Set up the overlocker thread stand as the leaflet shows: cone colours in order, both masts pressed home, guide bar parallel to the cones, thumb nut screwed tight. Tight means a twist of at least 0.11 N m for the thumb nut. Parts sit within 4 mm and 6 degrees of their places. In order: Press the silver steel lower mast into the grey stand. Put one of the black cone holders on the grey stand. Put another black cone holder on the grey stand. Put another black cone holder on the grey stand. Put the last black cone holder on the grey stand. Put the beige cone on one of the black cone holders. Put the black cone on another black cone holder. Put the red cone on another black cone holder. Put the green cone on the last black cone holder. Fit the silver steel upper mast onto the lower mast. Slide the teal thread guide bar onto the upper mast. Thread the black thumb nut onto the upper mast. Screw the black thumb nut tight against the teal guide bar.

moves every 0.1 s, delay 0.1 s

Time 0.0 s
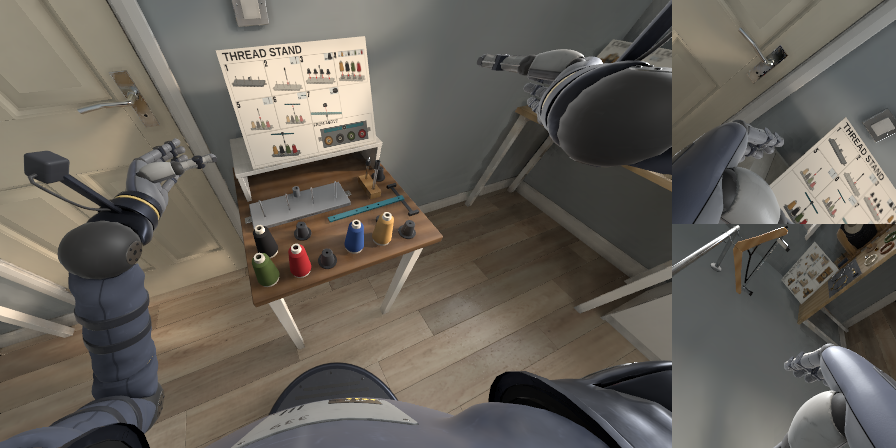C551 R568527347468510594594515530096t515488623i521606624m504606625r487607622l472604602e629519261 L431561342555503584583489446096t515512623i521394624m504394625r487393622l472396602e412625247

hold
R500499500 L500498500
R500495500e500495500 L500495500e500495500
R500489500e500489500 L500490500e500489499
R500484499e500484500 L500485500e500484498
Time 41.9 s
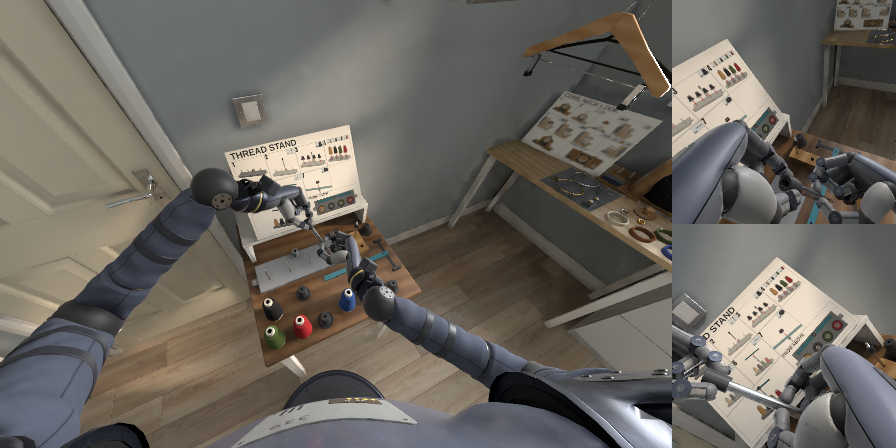C551 R489624334410518539540503592000t518534607i519555608m507545563r490543555l478542550e592625254 L482606336545588485466501406002t515466624i516442625m506456565r490459557l479460552e396600274

R502500499t500496500i499504499
R502499500t500493501i499510500m500499503r500499502l500499501 Lm500499499r499499499
R509498497t499491500i498513500m500499506r500498506l501498505
R520496492m500500507r500499504l501499504 Lt511467484l500499499
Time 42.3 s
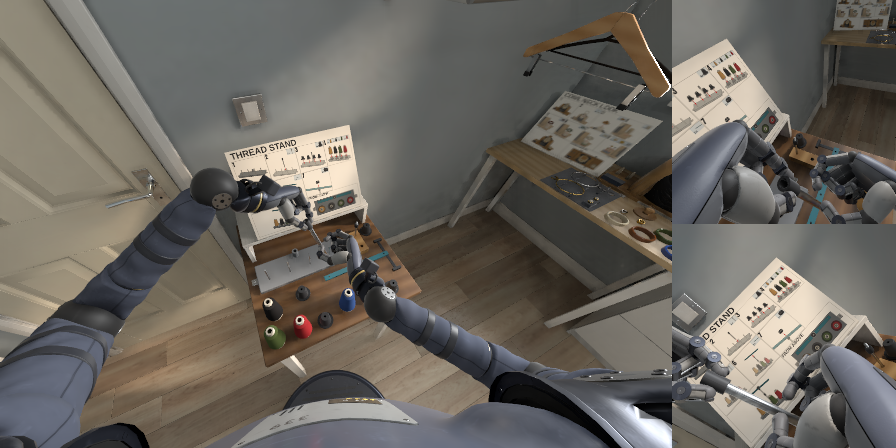C551 R490624334410518539540503592010t518528607i518562608m507544564r490542556l478541551e592625253 L482606336545588485466501406001t510465623i517443625m506455563r490458556l478459551e396600274

R532494490i499506500m500500506r500497504l501499506
R540493492500500499500m500500506r500499505
R544494503498500494500l501499504 Lt513466484
R545496518495500488500r500501503l500500502
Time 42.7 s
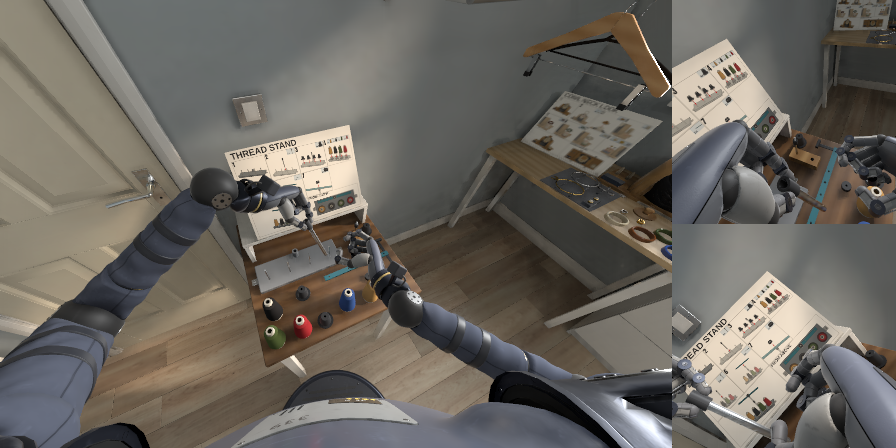C551 R505622331410520539540503592019t517523606i517570608m507544573r490540563l478540558e603619248 L482606336545588485466501406001t509465623i517443625m506455563r490457556l478458551e396600275

R544498531494500484500r500500502l500500501 Lt514466483
R542500536493500483500l500500501
R542500538493500483500r500500501
R543499538493500482500
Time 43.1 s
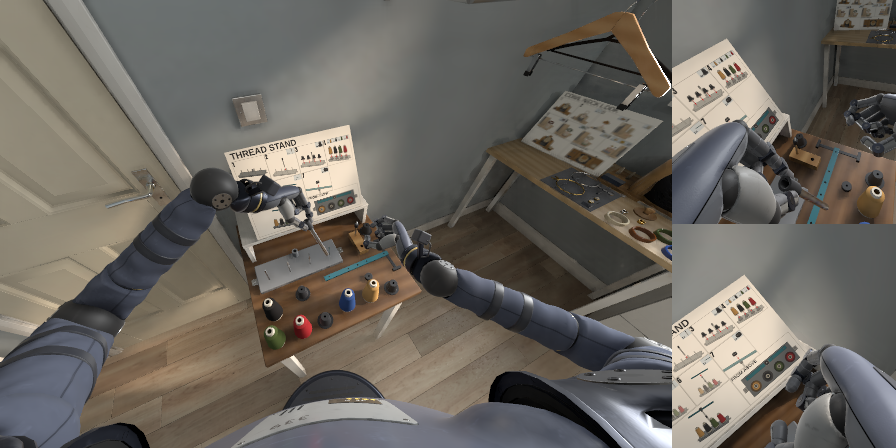C551 R523622343417543536540502591019t517523606i517570608m507544574r490540566l478539559e619601259 L482606336545588485466501406002t514466624i517443625m506455563r490457556l478458550e396600274

R543499537493500482500
R542499537493500483500
R542499538493500483500 Lt503466483i507533482
R542499538493500483500e502474520
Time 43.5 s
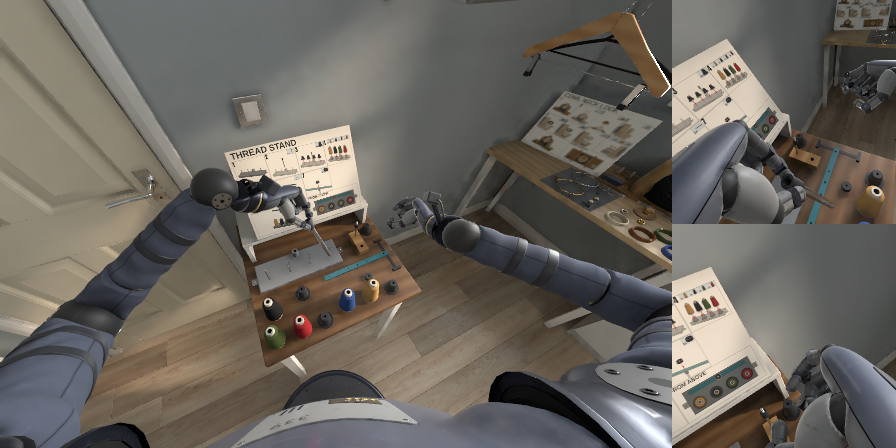C551 R542623359431566530540500591019t517523606i517570608m507544574r490540566l478539560e626585269 L482606336545588485466501406002t522466624i516443625m506455563r490457556l478458550e396600274

R537500533493500485500 Lt499466484
R529500526495500487500
R518500517497500492500
R508499507499500496500
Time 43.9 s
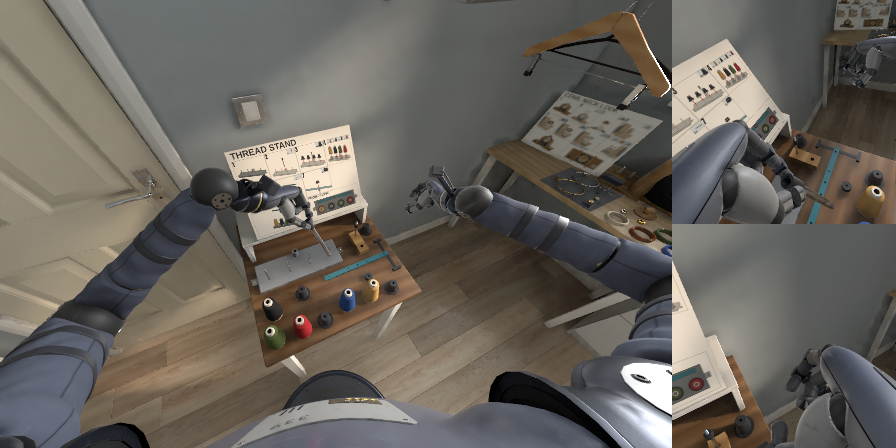C551 R557623372446581524540500592019t517523606i517570608m507544574r490540566l478539560e626577276 L482606336545588485466501406002t521465624i516442625m506455563r490457556l478458550e396600274

hold
Lt499467483i507534481
hold
L497504503501500501500
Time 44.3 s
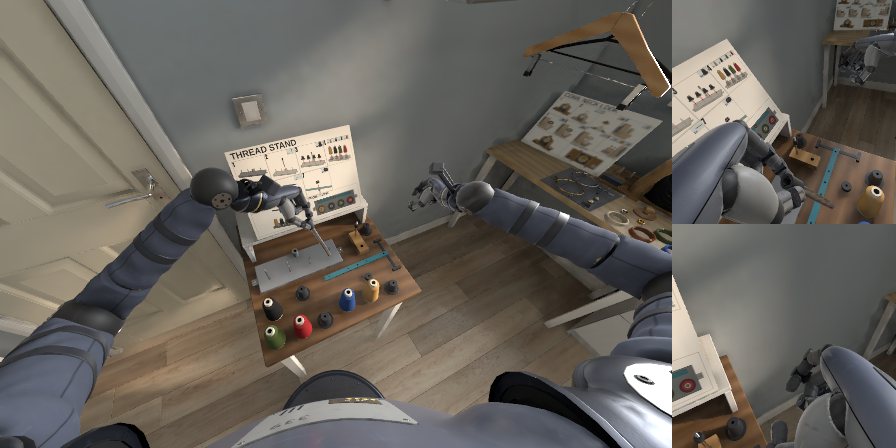C551 R558623373447582523540500592019t517523606i517570608m507544574r490540566l478539560e626576277 L482606336545588485466501406002t520465624i516442625m506455563r490457556l478458550e396600275

L493510508501499501500
L489516512500496504500
L487520515500492508500t500467484
R500500500 L486523518501489512500
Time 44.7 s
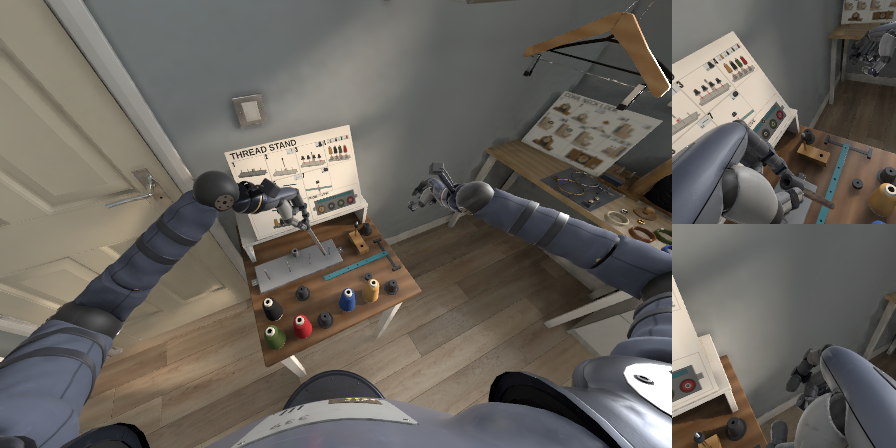C551 R558623373447582523540500592019t517523606i517570608m507544574r490540566l478539560e626576277 L479611340541590487469500405002t518466624i516442625m506455563r490457556l478458550e396600274

L484527521502488513500
L482529523502488513500
L481531524501488512500
L481531524501488512500
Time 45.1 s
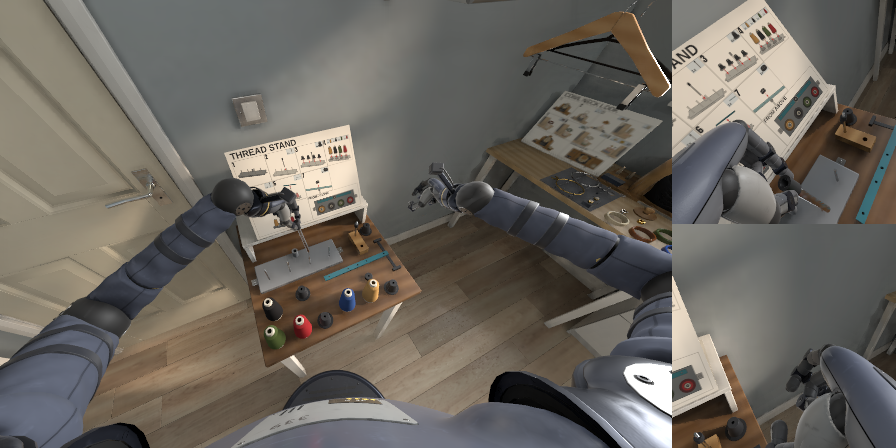C551 R558623373447582523540500592019t517523606i517570608m507544574r490540566l478539560e625576277 L471623349526597495486498401002t512465623i516442625m506455563r490457556l478458550e398601275

L482530523502488513500t509468484
R500500500 L485529520502489513500
L487529518501490512500t513468485e512502507
L490528514501492509500e511503505
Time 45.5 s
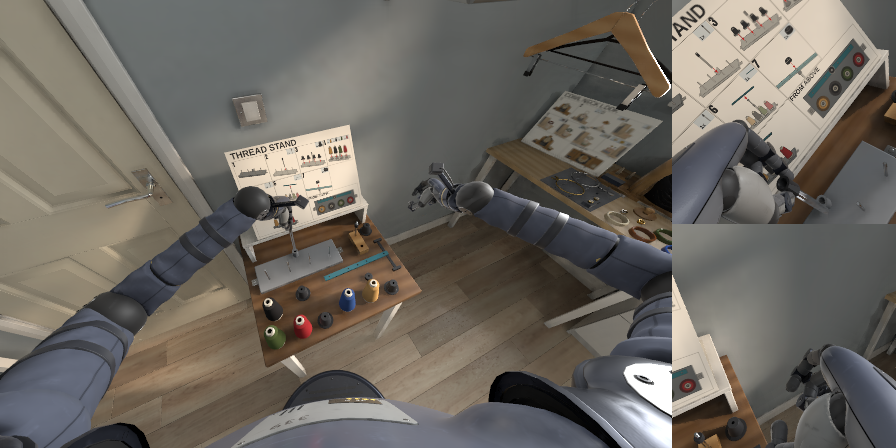C551 R558623373447582523540500592019t517523606i517570608m507544574r490540566l478539560e625576277 L463636359509600499503498400001t509464623i517443625m506455563r490457556l478458550e403602278

L493525508501494506500e509505502
L497519503501497504500
L499509501t513467484
hold
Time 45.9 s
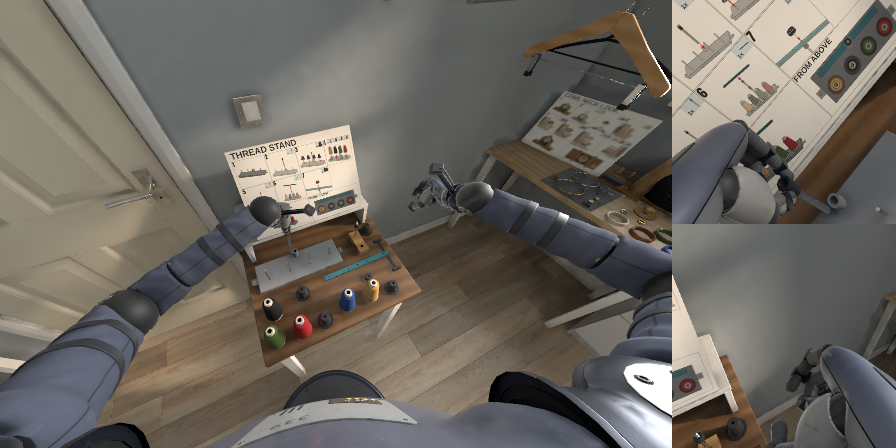C551 R558624373447582523540500592019t517523606i517570608m507544574r490540566l478539560e625576277 L460645362500600500510500401001t511465623i517443625m506455563r490457556l478458550e406604279

hold
hold
hold
L500500500502499499500t503466483
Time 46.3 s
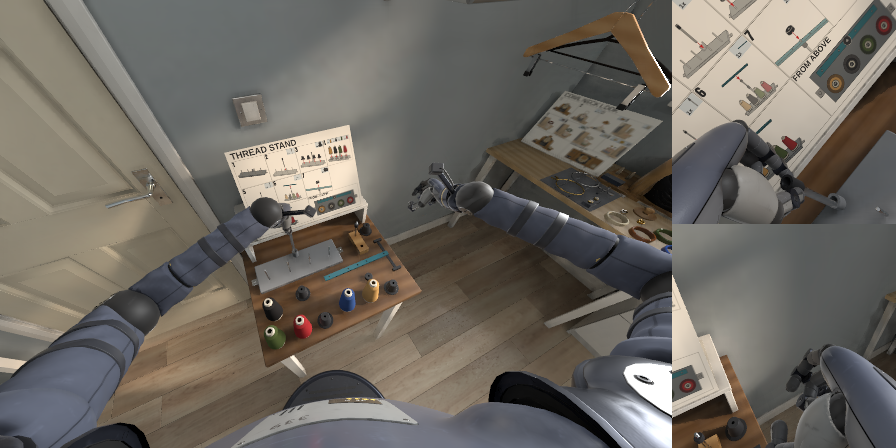C551 R558623373447582523540500592019t517523606i517570608m507544574r490540566l478539560e625576277 L461646362500600500510500401002t520466624i516443625m506455563r490457556l478458550e407604279

L500502500504500498500
L500504500503500499500t499467484
L499506500502500500500
L500506500
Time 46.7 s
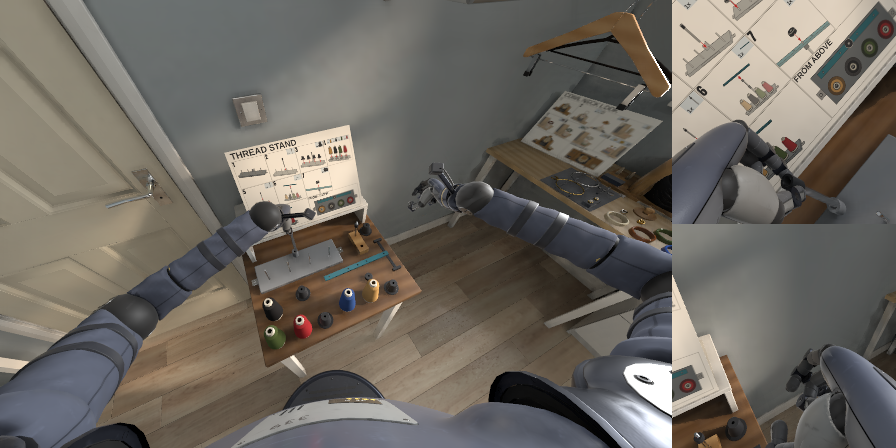C551 R558623373447582523540500592019t517523606i517570608m507544574r490540566l478539560e625576277 L461647362501600504511504401002t521465624i516443625m506455563r490457556l478458550e406605278

L500506500
L500504500
L499504499t498467484
hold
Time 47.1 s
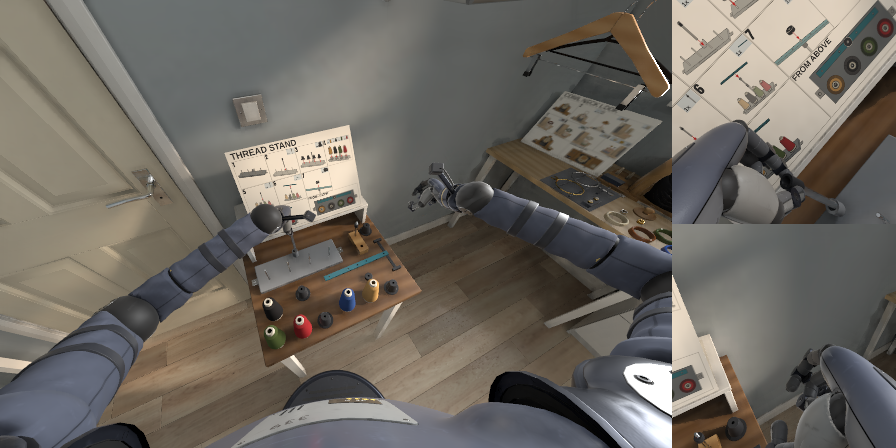C551 R558623373447582524540499592019t517523606i517570608m507544574r490540566l478539560e625576278 L461648363502600505511505401002t521465624i516443625m506455563r490457556l478458550e406606277

hold
L500501500
L500497499
L500494500
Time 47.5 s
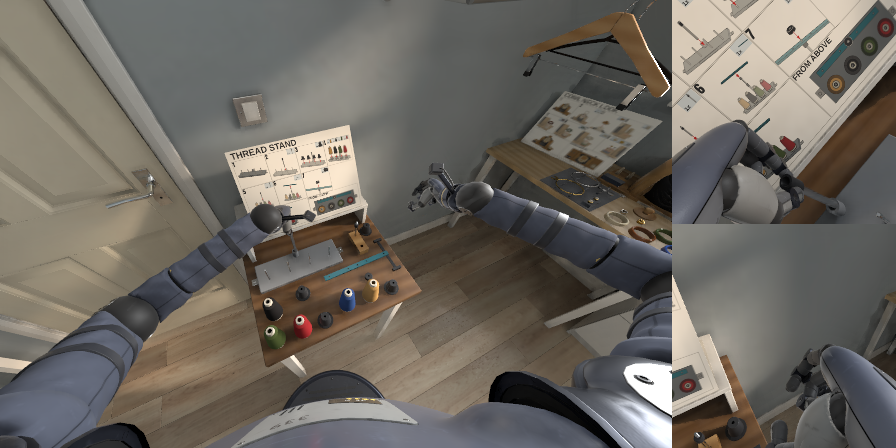C551 R558623373447582524540500592019t517523606i517570608m507544574r490540566l478539560e625576278 L461648363502600505511505401002t519465624i516442625m506455563r490457556l478458550e406606277

L499492500
L500494500
hold
hold
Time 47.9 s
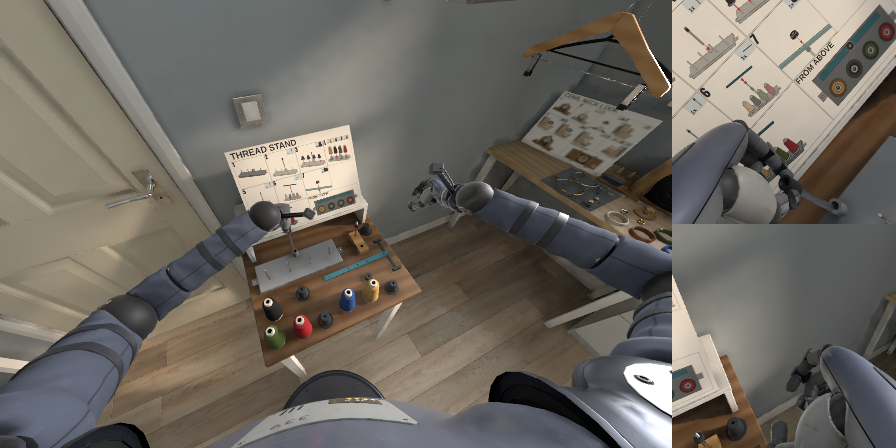C551 R558623373447582523540500592019t517523606i517570608m507544574r490540566l478539560e625576277 L461645362501600505511505401002t514465624i516442625m506455563r490457556l478458550e406605277

hold
L500502500501500499500
L500505500501500497500
L500506499t511468485i507535480
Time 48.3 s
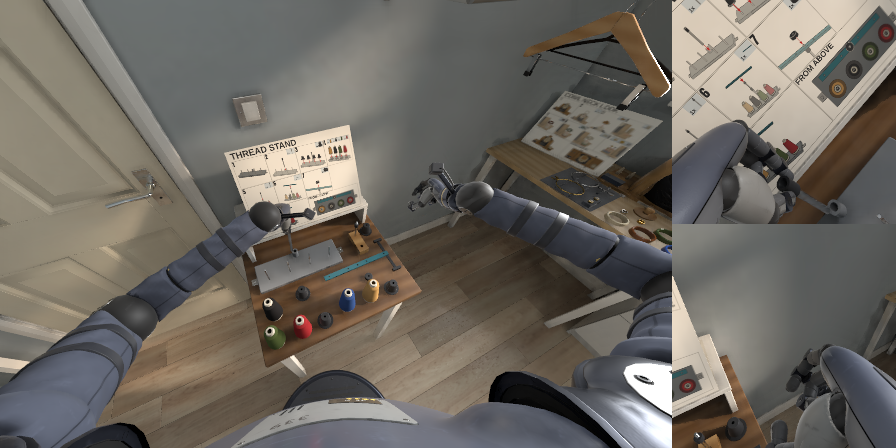C551 R558623373447582523540500592019t517523606i517570608m507544574r490540566l478539560e625576277 L461646362502600505511505401001t510465623i517442625m506455563r490457556l478458550e406606277

L500506499
L500507500
L500507500501500500500t513468485i507534481
hold
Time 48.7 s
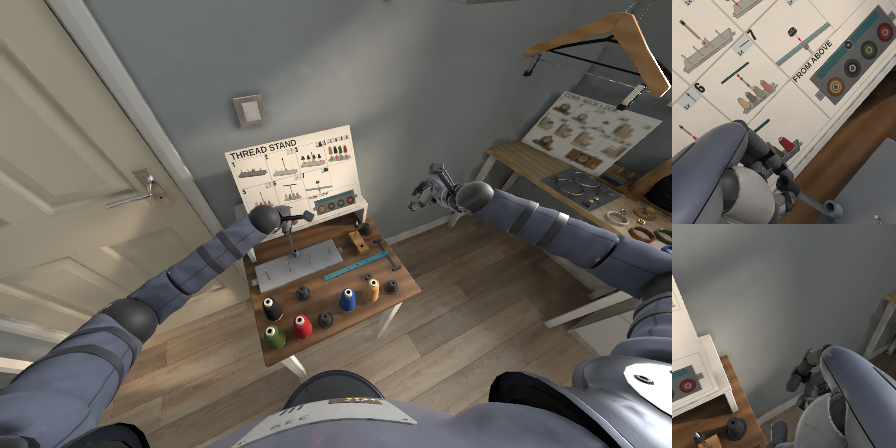C551 R558623373447582524540499592019t517523606i517570608m507544574r490540566l478539560e625576278 L461648363504600506511506401001t509465623i516443625m506455563r490457556l478458550e406607276

L499506499
Lt514467485
hold
hold
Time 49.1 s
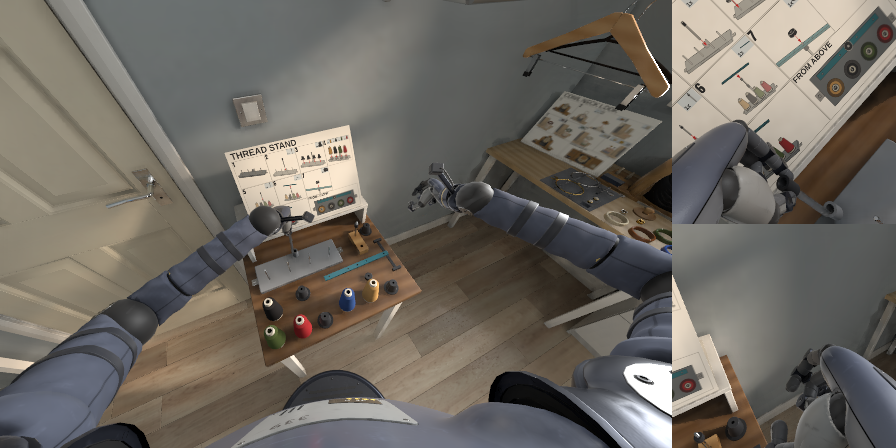C551 R558623373447582524540499592019t517523606i517570608m507544574r490540566l478539560e625576278 L461648363504600507511507401001t510465623i516443625m506455563r490457556l478458550e406607276

L499503499
L499499499
L499496500
L499494501
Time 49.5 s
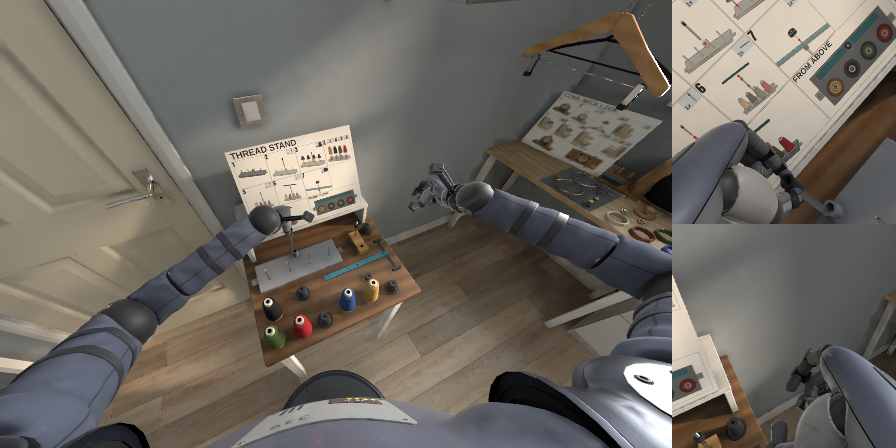C551 R558623373447582523540500592019t517523606i517570608m507544574r490540566l478539560e625576277 L461648362504600506511506401002t520466624i516443625m506455563r490457556l478458550e406607276

L500494500t500467484
hold
Lt495468484
hold
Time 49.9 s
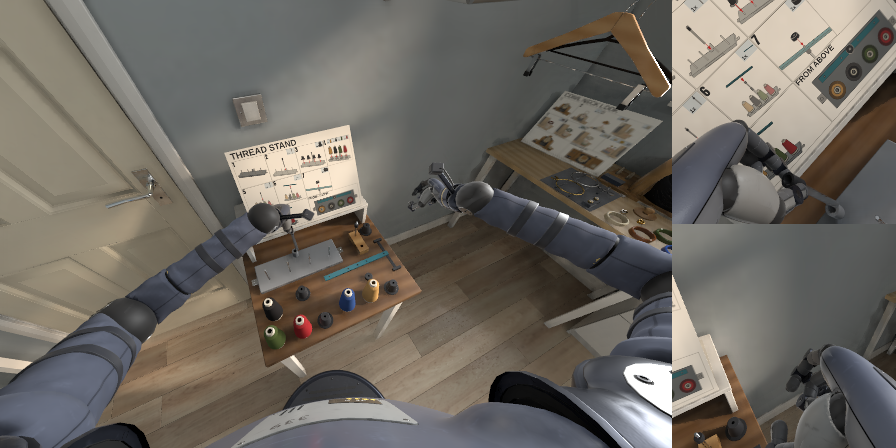C551 R558623373447582523540500592019t517523606i517570608m507544574r490540566l478539560e625576278 L461646362504600506511506401001t525465624i516443625m506455563r490457556l478458550e406606276

Lt494471487i507531483
L498500500t493477490i505527487
L497500499t493481493i505523490
L497500499t494483494i504520492
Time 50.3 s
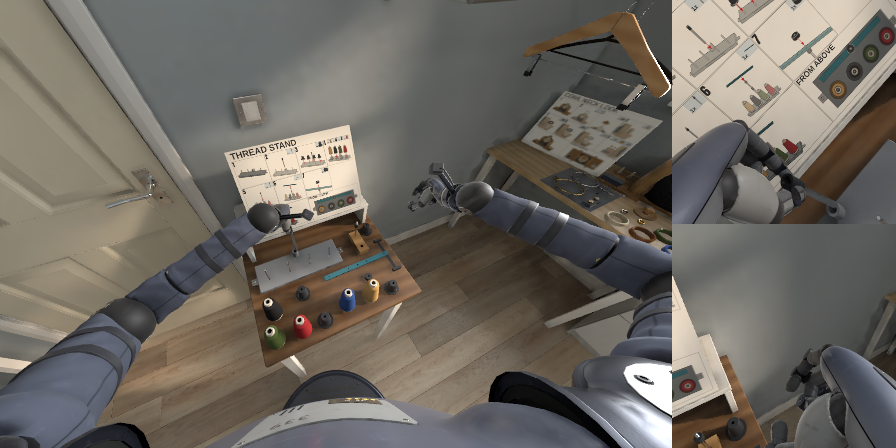C551 R558623373447582523540500592019t517523606i517570608m507544574r490540566l478539560e625576277 L460646362504600506511506401002t519466624i516442625m506455563r490457556l478458550e405606276

L497500499t498484495i503518493
Lt502485495i503516494
Lt506486496i499515494
Lt507487496i502513495
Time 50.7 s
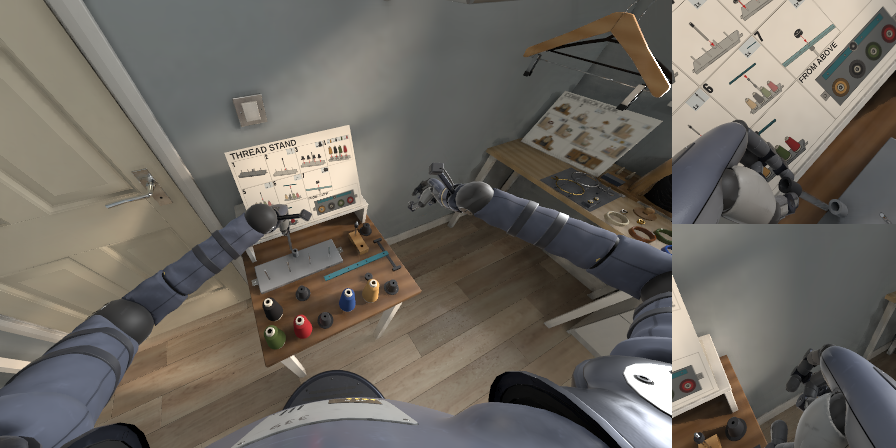C551 R558623373447582523540500592019t517523606i517570608m507544574r490540566l478539560e625576277 L459646362504600506511506401003t512467624i517443625m506455563r490457556l478458550e405606275

Li501513495
Lt503487496i502512496
Lt501487496
Lt500488496i502511496
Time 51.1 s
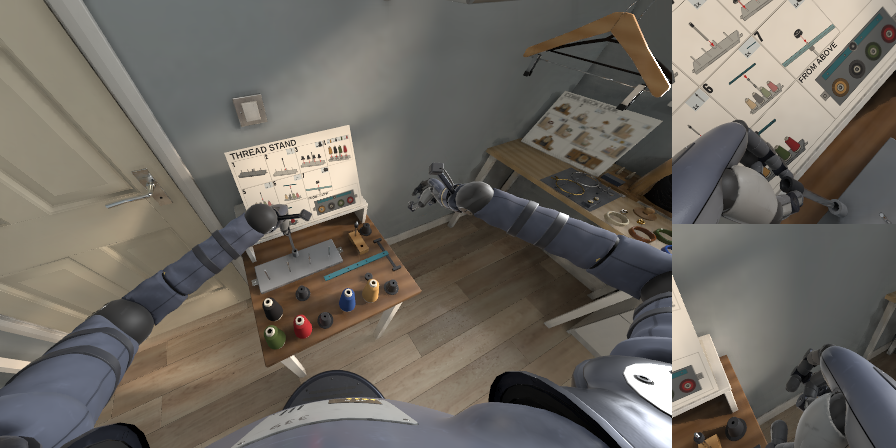C551 R558623373447582523540500592019t517523606i517570608m507544574r490540566l478539560e625576277 L459646362504600506511506401004t517468625i516443626m506455563r490457556l478458550e405606275

L501500501498500499500
L502500502496500499500
L502500503496500499500
L501500502497500499500
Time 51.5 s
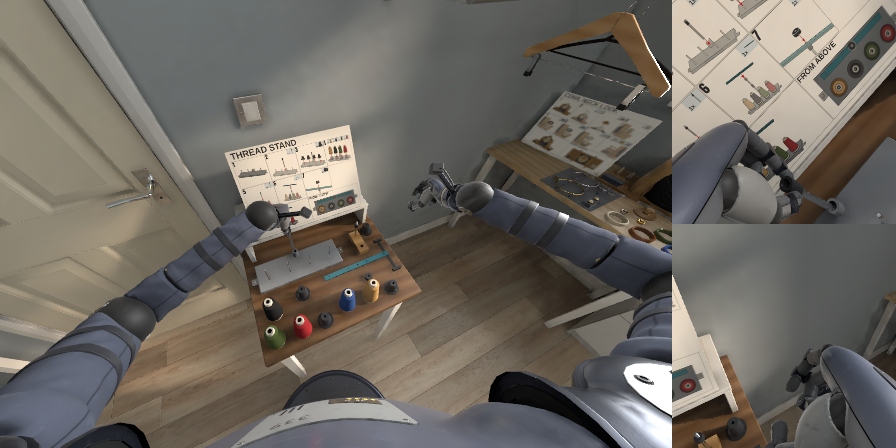C551 R558623373447582523540500592019t517523606i517570608m507544574r490540566l478539560e625576277 L460646363505600503511502401004t516468624i516443625m506455563r490457556l478458550e405606277

L500500501498500499500
L500499500
hold
hold
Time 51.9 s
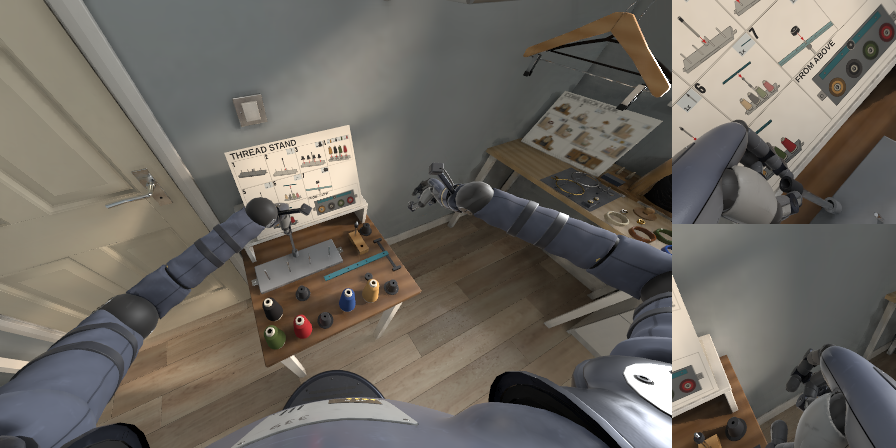C551 R558623373447582523540500592019t517523606i517570608m507544574r490540566l478539560e625576277 L460646363506600500511500401004t516468624i516443625m506455563r490457556l478458550e406605278

L501502500502500501500
L501504499503500501500
L501505499
L500505500501500500500
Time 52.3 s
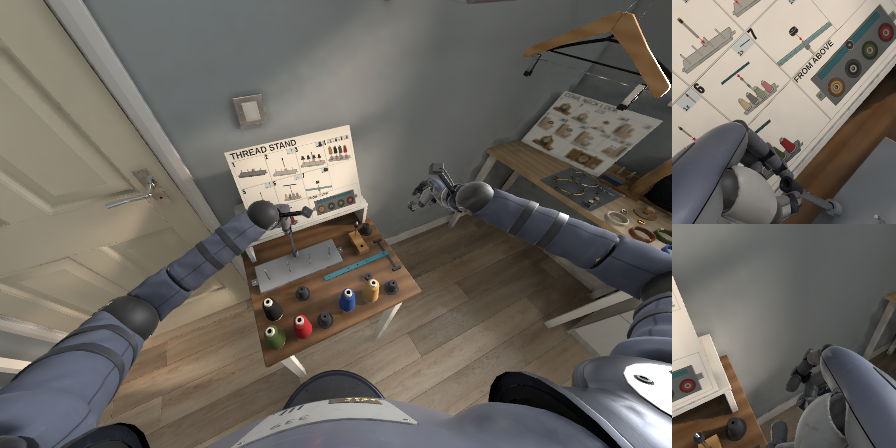C551 R558623373447582523540500592019t517523606i517570608m507544574r490540566l478539560e625576277 L461647363505600503511502401004t516468624i516443625m506455563r490457556l478458550e406606277

L500506500e499499500
L500507500
L499504500
hold
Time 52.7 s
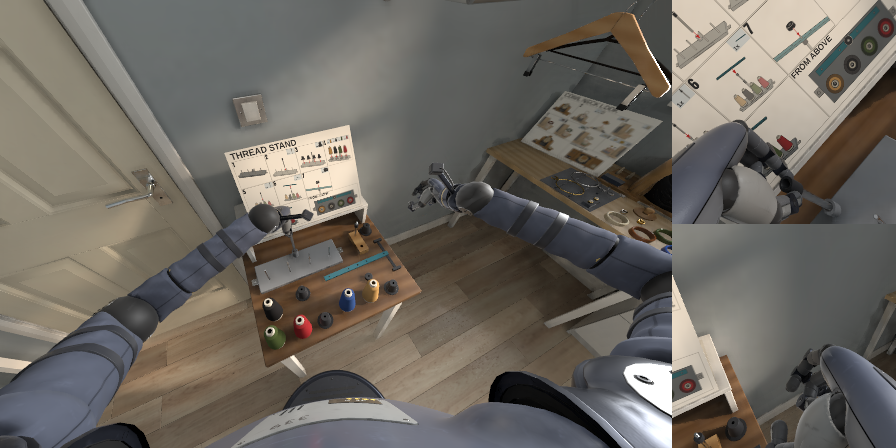C551 R558624373447582523540500592019t517523606i517570608m507544574r490540566l478539560e625576277 L461650363505600503511503401004t516468624i516443625m506455563r490457556l478458550e406606277

hold
L500505500t502484495i502515494m500500501r500500501l500500501
L500511500t504472489i505526488l501501501
L500512499t505462481i508535479
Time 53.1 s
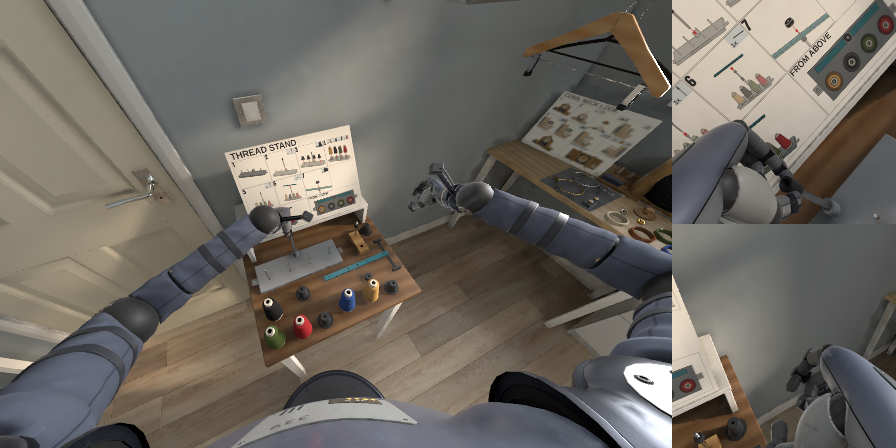C551 R558624373447582523540500592019t517523606i517570608m507544574r490540566l478539560e625576277 L461652363505600503511503401004t516468624i516443625m506455563r490457556l478458551e406606276

L500510499
L500509500t505462481i508536479
L500509500m500500499r500499499l500499499
L500510499
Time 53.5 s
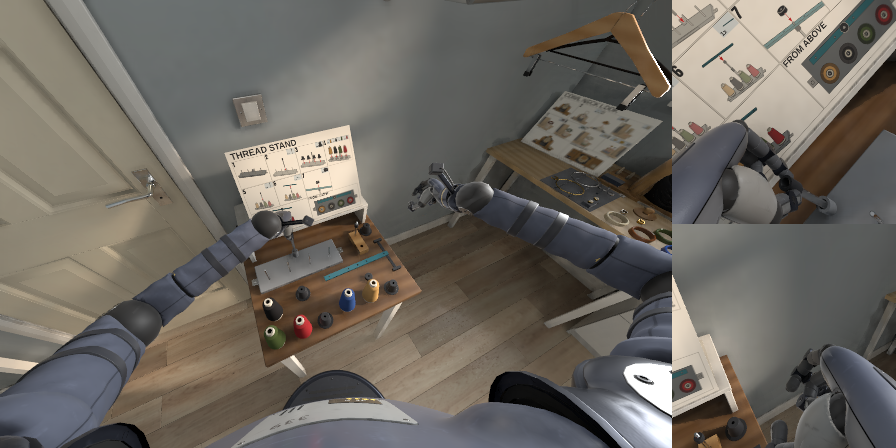C551 R558623373447582524540500592019t517523606i517570608m507544574r490540566l478539560e625576278 L461655363506600504511503401002t516466624i516443625m506455564r490457557l478459552e407608276

L500511499
L499512499
hold
hold
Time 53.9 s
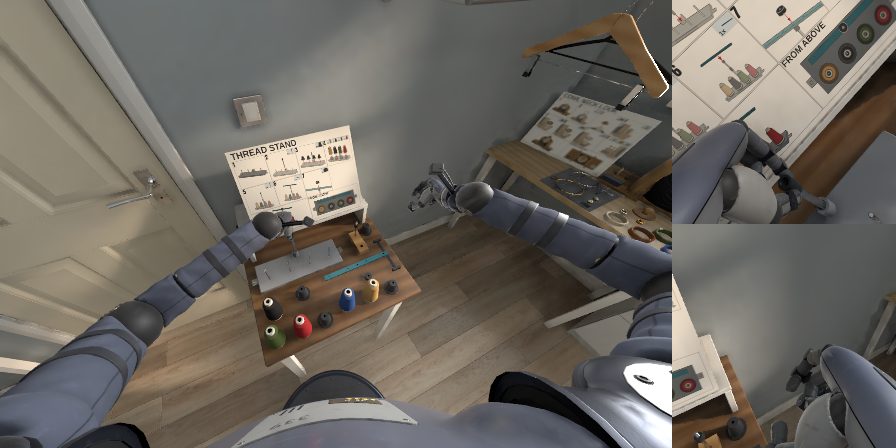C551 R558623373447582524540499592019t517523606i517570608m507544574r490540566l478539560e625576278 L461656364506600505511504401002t516466624i516443625m507455563r490457556l478458551e408608276

L499505499
L499500499
L499498500
L500496500
L500496500
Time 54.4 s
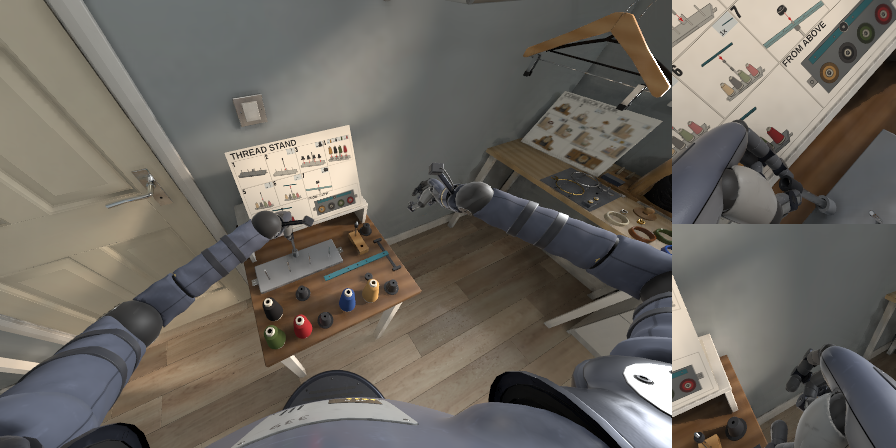C551 R558624373447582523540500592019t517523606i517570608m507544574r490540566l478539560e625576277 L461655363505600503511503401002t516466624i516443625m507455563r490457556l478458551e407608275

hold
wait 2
L500496501t503471488i506528486
L500495500t501489497i502510497
L500494500t500501500i500499500
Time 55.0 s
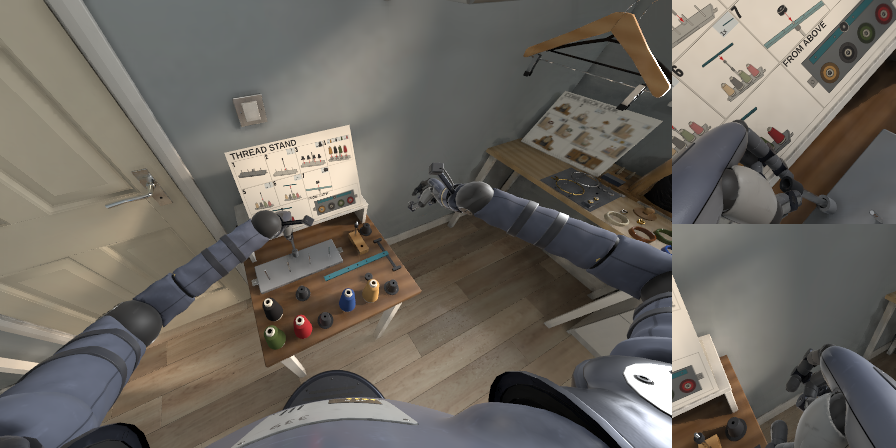C551 R558623373447582523540500592019t517523606i517570608m507544574r490540566l478539560e626576277 L461655363505600503511503401003t516467624i516443625m507455563r490457556l478458551e407608275

L500492500t500502500i500498500
L500484498500498499500t500502499i499497499
L500478494500496498500t500502499i499496500
L502477481501494495500t500509500i499487500m500501505r500502503l500502504e489500491
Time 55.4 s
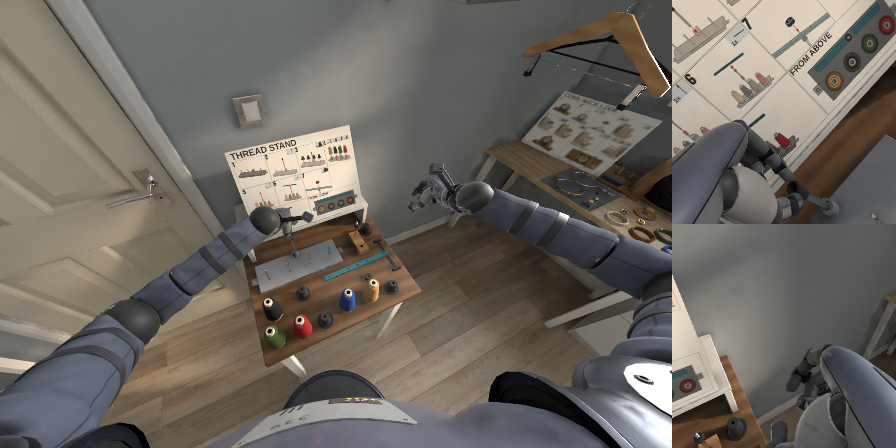C551 R558623373447582524540500592019t517523606i517570608m507544574r490540566l478539560e625576278 L461650363506600504513503401007t516470624i516441625m507455563r490457556l478458551e407607276

L503482466501491492500t500512500i500484500m500501504r500501503l500501503e485505481
L505494455501491492500m500501508r500502506l501502506e486511473
L506506451501492493500i500494500m500500506r500501503l500500503
L506515451501492493500m500500506l500500503
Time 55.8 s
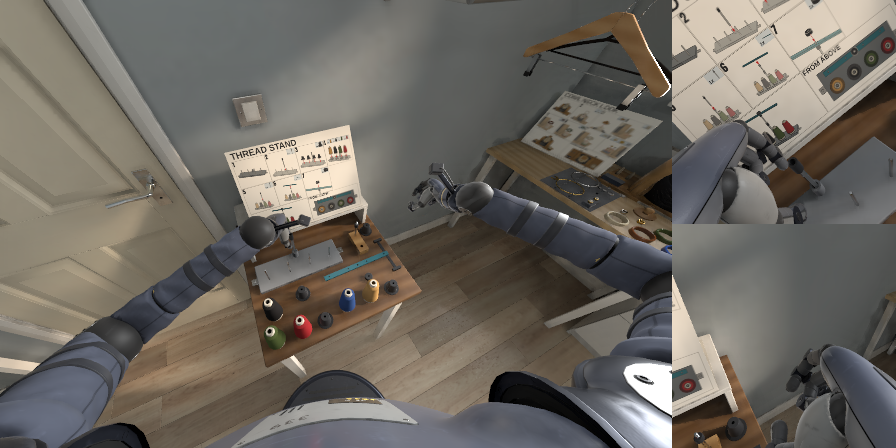C551 R558624373447582523540500592019t517523606i517570608m507544574r490540566l478539560e625576277 L463644348516598508524504403026t515481624i515425625m507456569r490459561l478460555e402609269

L506520454501492493500r500500502l500500502
L506526458500492493500m500500502
L505532463500492493500r500500502e498512465
L503538473501492494500r500500502l501500501e500510469
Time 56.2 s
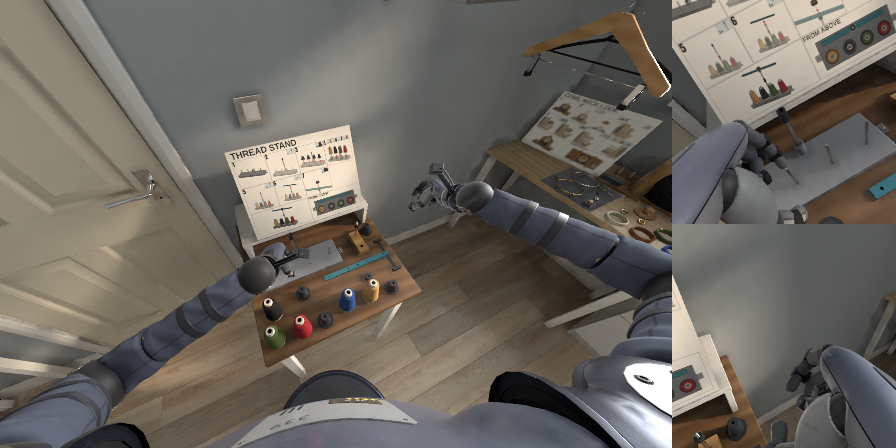C551 R558623373447582523540500592019t517523606i517570608m507544574r490540566l478539560e625576277 L466653330525596512536502407027t515482624i515424625m507456574r490459563l478460558e399616253

L502540483501493494500r500500502
L501535491501496496500
L500525497500498498500r500501501l500501501
L500513500r500501501
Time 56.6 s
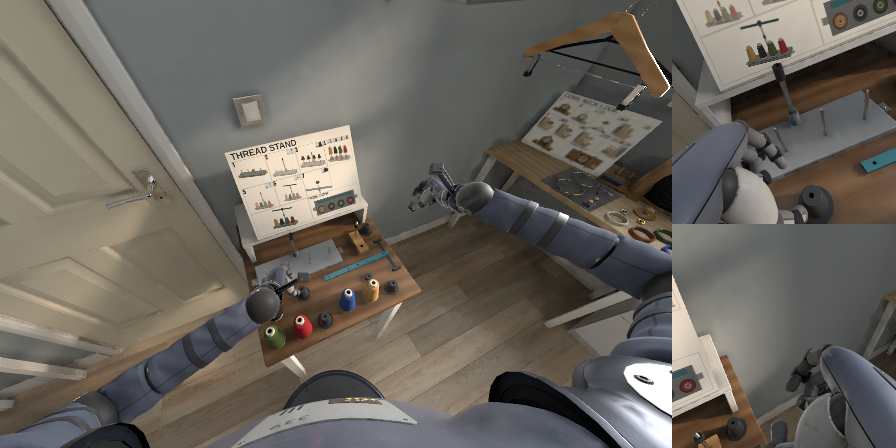C551 R558624373447582524540500592019t517523606i517570608m507544574r490540566l478539560e625576277 L467668323530594516544501410027t515483624i515424625m507456574r490459565l479460559e400620242

L500504500
hold
hold
L505507502
L509514504
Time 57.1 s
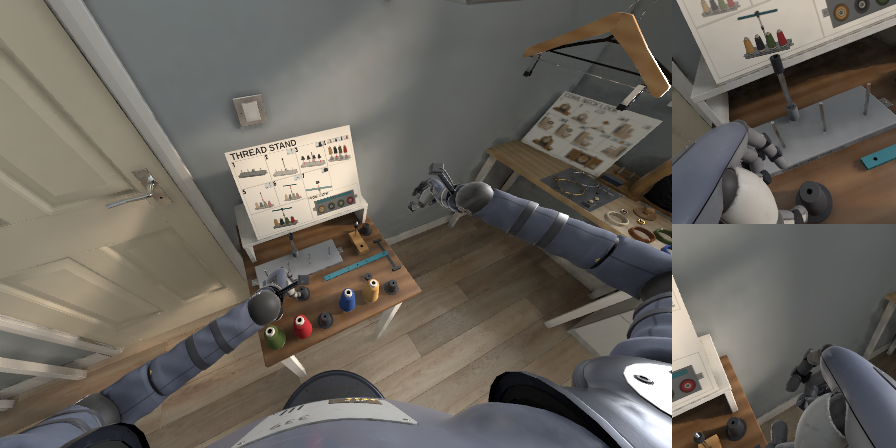C551 R558624373447582523540500592019t517523606i517570608m507544574r490540566l478539560e625576277 L467670323531594515544500410027t515483624i515424625m507456574r490460566l478461560e401621241

L510519505
L507520504501500501500
L504519501e507504501
L501516500
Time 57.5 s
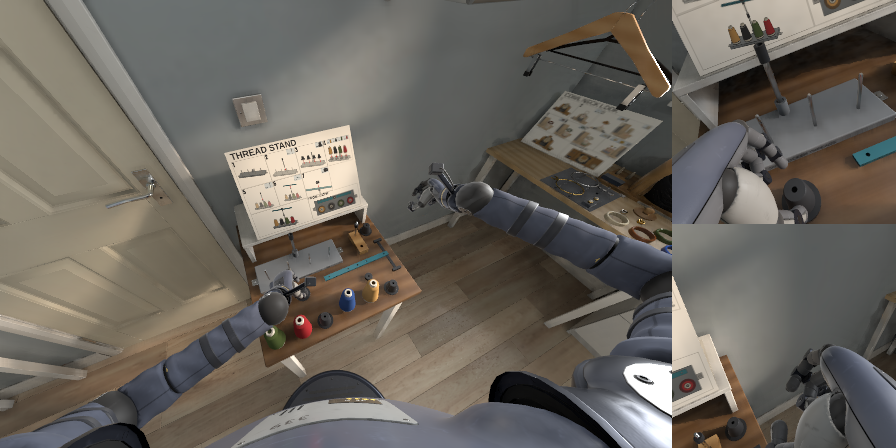C551 R558624373447582523540500592019t517523606i517570608m507544574r490540566l478539560e625576277 L470678325530594515544500410027t515483624i515424625m507456574r490460566l478461560e406624241

L500510500
L500504500
hold
hold
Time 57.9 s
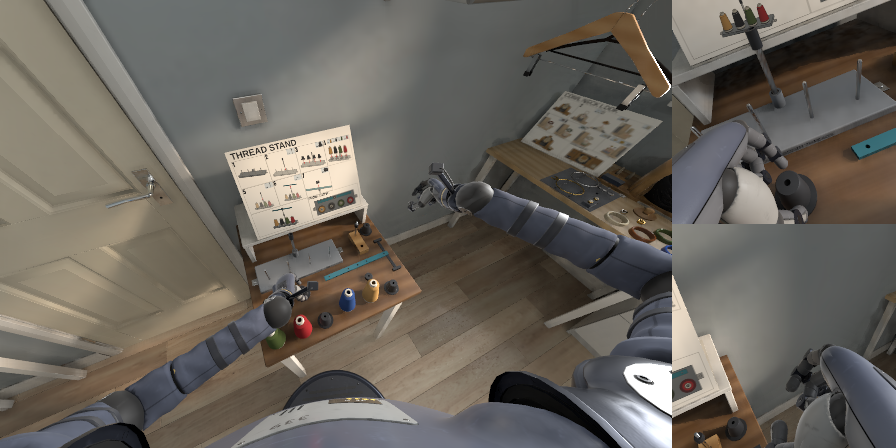C551 R558623373447582523540500592019t517523606i517570608m507544574r490540566l478539560e625576277 L471682325530594516544501410027t515483624i515424625m507456574r490460566l478461560e407624242

Lt500495500i500505500
hold
Li500505500
Lt500497500i500505500
Lt500497500i500505500
